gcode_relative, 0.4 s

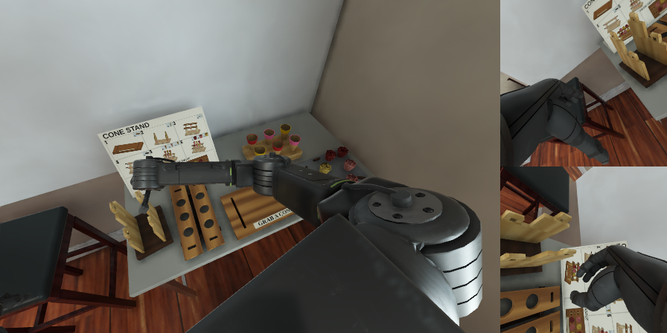R 574 28 235, 20 -26 -94, 79 61 0, 22, tips 13 22 104, 20 56 105, 5 57 104, -9 34 55, -18 33 49. L 377 350 262, 0 0 -100, -100 0 0, 81, tips 13 10 103, 18 -89 104, 3 -89 105, -11 -90 102, -24 -88 86. Base. Head -34 52. Camera 116 -41 774, 51 -35 -78, -57 -82 0

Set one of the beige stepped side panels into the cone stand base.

T1 G91 G1 X2.7 Y20.0 Z3.0 A-5.3 B-5.0 C14.7 S25.3
T1 M100 (thumb) -1.0 -10.6 2.8
T1 M100 (index) 0.8 6.4 1.3
T1 M100 (middle) 0.0 5.2 1.8
T1 M100 (ring) 0.0 0.0 1.8
T1 M100 (little) 0.2 -1.0 1.8
